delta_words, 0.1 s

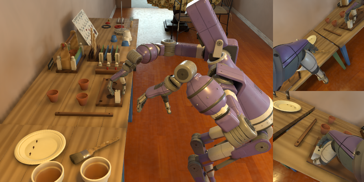R -98 780 1240, 6 96 -28, -100 6 1, 45, tips 12 17 125, 22 77 125, 5 77 124, -12 77 122. L 82 611 848, 0 100 0, 96 0 -27, 96, tips 15 12 123, 21 -106 124, 4 -106 125, -13 -107 122. Base. Camera 1663, 1 53 85, 100 -1 0

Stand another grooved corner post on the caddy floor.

R right 0 close 3t499503499i500501500m500501501r500500500 L right 0
